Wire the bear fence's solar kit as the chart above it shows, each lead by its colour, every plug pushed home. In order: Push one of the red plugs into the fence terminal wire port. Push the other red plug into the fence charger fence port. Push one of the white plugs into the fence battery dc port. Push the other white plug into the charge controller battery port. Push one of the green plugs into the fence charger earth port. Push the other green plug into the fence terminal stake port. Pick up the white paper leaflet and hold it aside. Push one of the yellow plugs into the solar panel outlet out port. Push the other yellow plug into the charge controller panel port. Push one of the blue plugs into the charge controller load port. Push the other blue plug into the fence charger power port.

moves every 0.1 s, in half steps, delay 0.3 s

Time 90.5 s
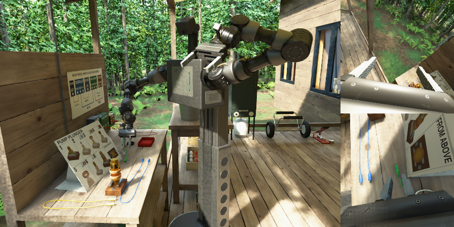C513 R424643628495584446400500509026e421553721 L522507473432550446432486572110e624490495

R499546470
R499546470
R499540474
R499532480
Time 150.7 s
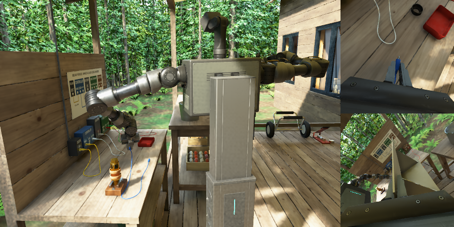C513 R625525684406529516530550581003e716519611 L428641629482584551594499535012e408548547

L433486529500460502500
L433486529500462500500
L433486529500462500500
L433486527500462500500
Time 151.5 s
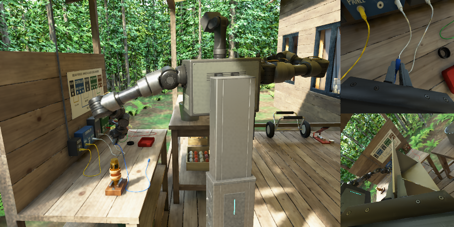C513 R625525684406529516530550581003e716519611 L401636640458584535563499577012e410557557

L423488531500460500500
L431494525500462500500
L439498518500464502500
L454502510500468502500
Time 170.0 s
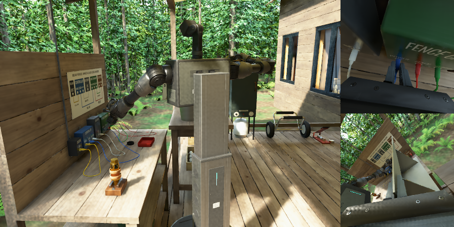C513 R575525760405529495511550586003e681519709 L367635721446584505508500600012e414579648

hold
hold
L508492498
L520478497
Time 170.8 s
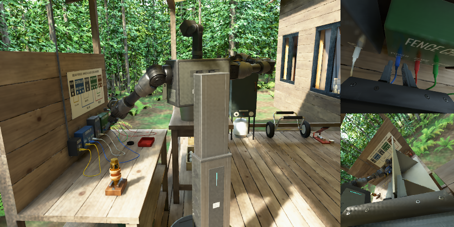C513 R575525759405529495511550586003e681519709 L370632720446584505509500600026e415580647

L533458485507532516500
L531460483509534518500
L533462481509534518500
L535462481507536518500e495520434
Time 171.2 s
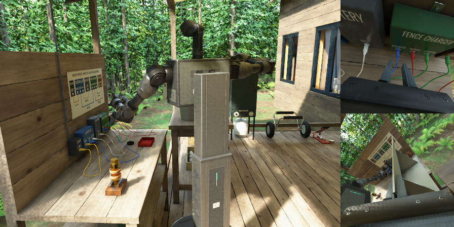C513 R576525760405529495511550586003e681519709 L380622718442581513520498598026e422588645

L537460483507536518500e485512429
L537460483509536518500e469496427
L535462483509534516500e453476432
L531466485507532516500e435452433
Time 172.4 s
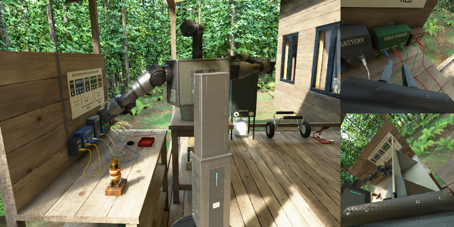C513 R576525759405529495511550586003e681519709 L396603711442558557570500571026e403577612

hold
B500500501
B500500505
B500500512
B500500521
R496498500 L498500498 B500500530
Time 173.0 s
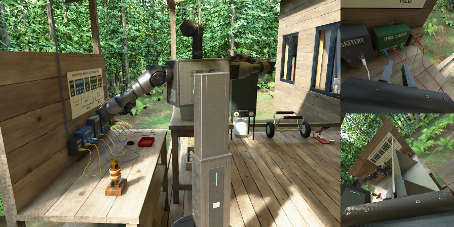C513 R576525759405529495511550586003e681519709 L396603710442558557570500571026e401575611

B500500538
L498500496 B500500544
R498496498 B500500551
B500500557
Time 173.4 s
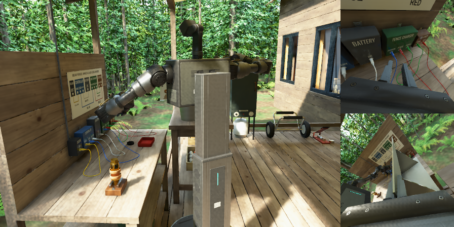C513 R568525761405529489506550586003e675519716 L392603702439558554566500575026e402575603

R498496498 L498500498 B500500563
B500500568
B500500573
L500500498 B500500577
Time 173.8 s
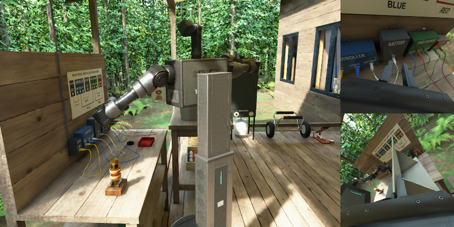C513 R549525762407529478495550586003e659519734 L382603682433558546556500583026e406575582

B501500580
B501500582
B500500585
R498498498 L500500498 B500500586
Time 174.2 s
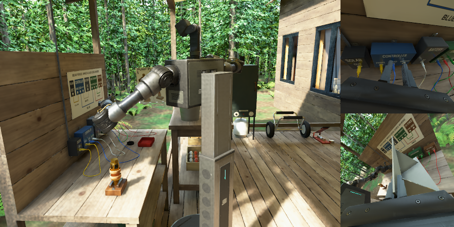C513 R515525759415529456475550583003e632519755 L371603641424558529536500593026e416575552

B500500586
B500500585
B500500583
B500500581
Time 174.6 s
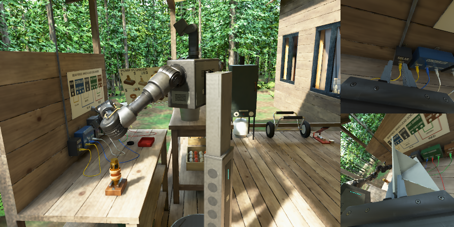C513 R481525747428529437456550574003e595519772 L371603597419558510512500599026e436574522

B500500578
B500500573
B501500570
B501500565
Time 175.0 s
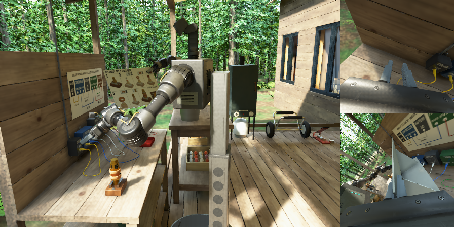C513 R454525729444529423440550563003e555519779 L380603559419558492490500599026e463574497

R502498502 B500500560
L500500502 B500500553
B500500545
B500500539
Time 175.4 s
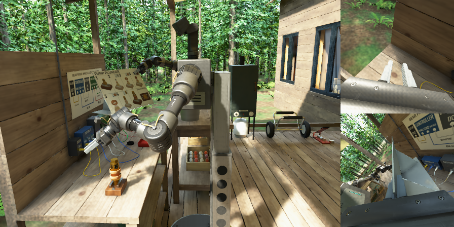C513 R431525704464529412427550547003e521519777 L398603521423558473466500594026e489574482

L500498502 B500500531
R502496502 B500500524
L498500502 B500500516
R502498504 L498500502 B500500508
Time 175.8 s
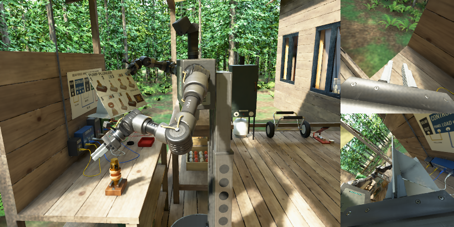C513 R420525687476529407421550536003e499519772 L413603501428558462453500589026e509574476

hold
hold
hold
hold
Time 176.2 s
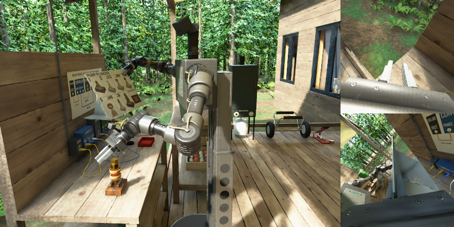C513 R416525680481529406420550532003e491519769 L419603494430558458449500586026e516575474

hold
R496502488
R491506476496498500500
R486512461496496500500
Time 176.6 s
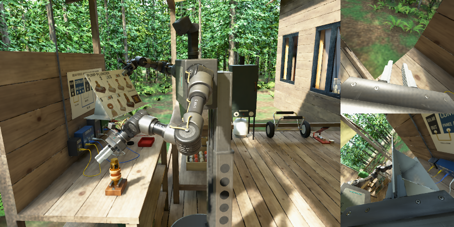C513 R416525681481529406420550532003e492519769 L419603495430558458449500586026e516575474

R480514449498496500500
R473518437498496500500
R471520425498494500500
R465526413496492500500
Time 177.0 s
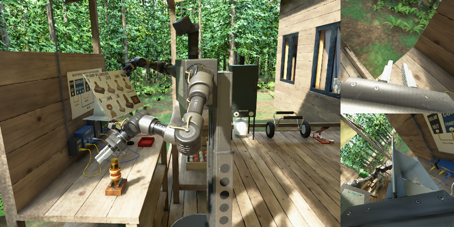C513 R415526678482529406420551531003e488519768 L419603495430558458449500586026e516575474

R462528404496492502500
R458536400498492500500
R458542398498492500500
R458550400498492500500e417514435
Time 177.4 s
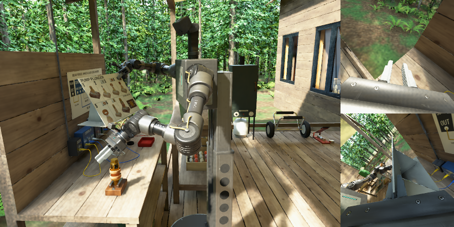C513 R410530664485530406419550529003e476520762 L419603495430558458449500586026e516575474

R462560402496492500500e421520433
R465572413498492500500e431528431
R469584421498494500500e441540434
R472594439498496500500e452552440
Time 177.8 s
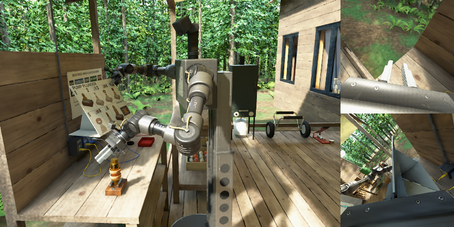C513 R401539642490529405417550524003e459523750 L419603495430558458449500586026e516575474

R478606451
R485614469
R493616484
R498616492
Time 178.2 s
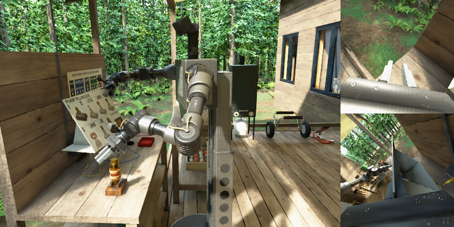C513 R394556626494529405416550520003e447529737 L419604495430558458449500586026e516575474

R498606496
R498596498
R496584498
R490570498
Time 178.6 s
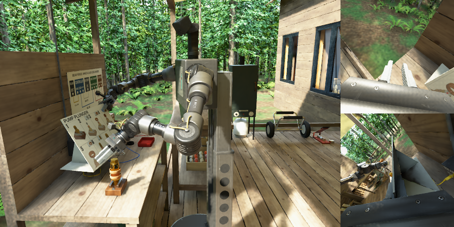C513 R392576622494529404416550520003e444542730 L419603495430558458449500586026e516575474

R482556499
R474536503
R470524503
R476512501
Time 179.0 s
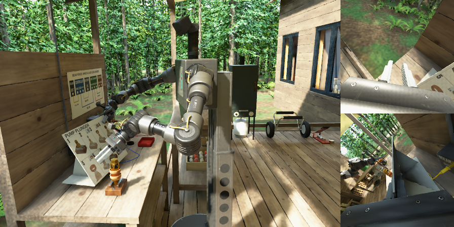C513 R391596621495529404416550520003e443551725 L419603495430558458449500586026e516574474

R486510499
R494506502
hold
hold
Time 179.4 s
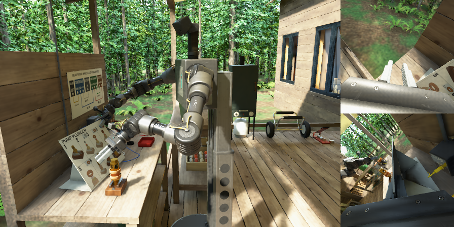C513 R386602621495529405416550520003e442553719 L419603495430558458449500586026e516574474

hold
R498506500502502502540
R498506500502502502540
R498506502502502500540
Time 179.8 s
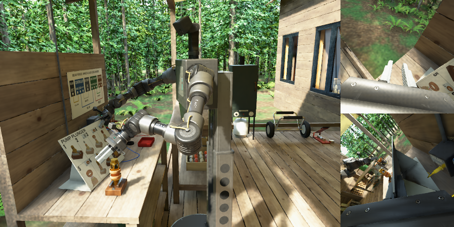C513 R385602621495529404416550519003e441554719 L419603495430558458449500586026e516574474

R498506502500502500540
R500502500500500500538
hold
hold
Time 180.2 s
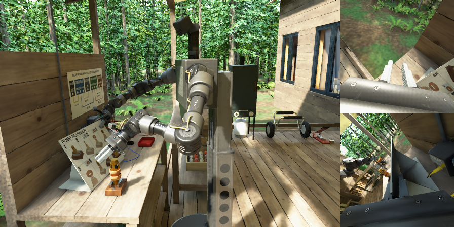C513 R385603621495529405416550520010e441554719 L419603495430558458449500586026e516574474

hold
R500496508
R501492524
R502484548
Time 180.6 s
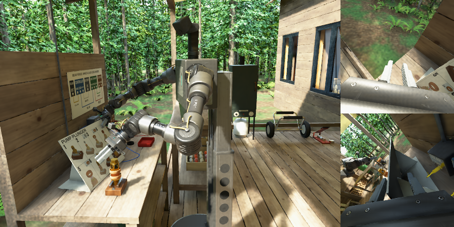C513 R385603621495530405416550520055e441554719 L419603495430558458449500586026e516574474

R505478570
R513470587
R524466595500500502500
R543464586496500510500
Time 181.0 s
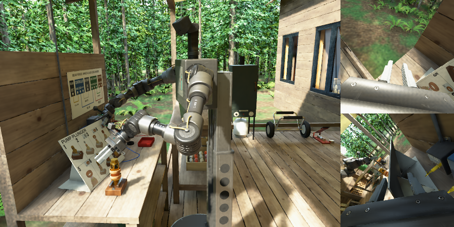C513 R385602625495530405416550520055e443553722 L419604494430558458449500586026e516574474

R559464566491500522500
R576466547487498531500
R591466534487498535500
R595466526487500535500
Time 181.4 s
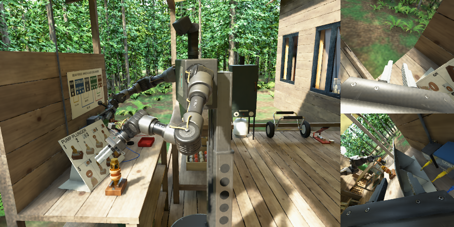C513 R389596643494529405415548520055e450547736 L419603495430558458449500586026e516574474

R593466524487500535500e572488559
R583470521487500531500
R571474517489498526500
R554482512493498518500
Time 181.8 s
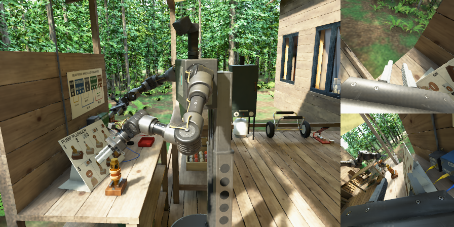C513 R406589651488519403406529517055e465546751 L419603495430558458449500586026e516574474

R536488509495498514500
R520494505496500508500
hold
R502498500
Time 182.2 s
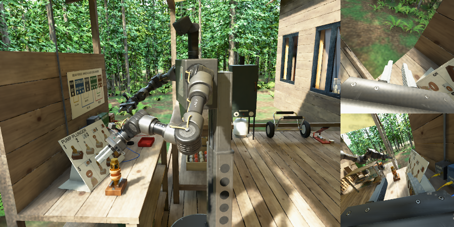C513 R420584654486510401402512515055e476544759 L419603495430558458449500586026e516574474

hold
R500500500
hold
hold
hold
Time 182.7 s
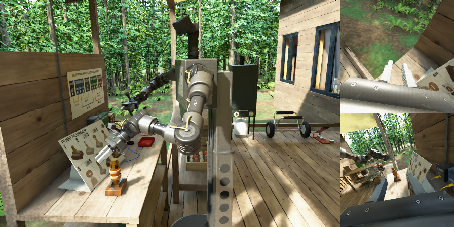C513 R423583655485507401402509515055e478544761 L419603495430558458449500586026e516574474

R500502498
hold
hold
hold
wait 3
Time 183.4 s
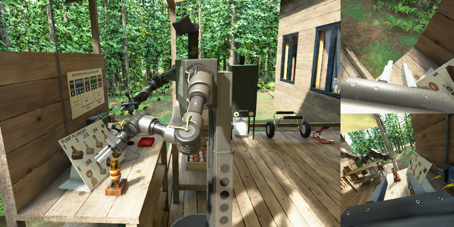C513 R423583655486507401402509515055e477544760 L419603495430558458449500586026e516574474

hold
hold
hold
hold
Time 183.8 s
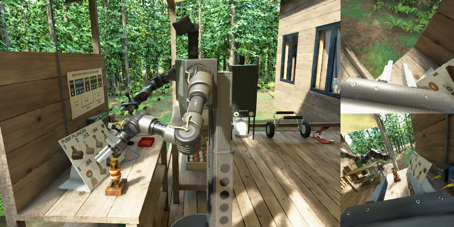C513 R423583655486507401402509515055e477544760 L419603495430558458449500586026e516574474

hold
hold
hold
hold
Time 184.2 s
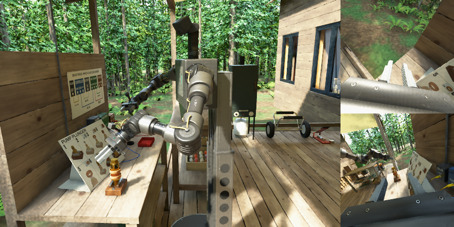C513 R423583655486507401402509515055e477544760 L419603495430558458449500586026e516574474

done
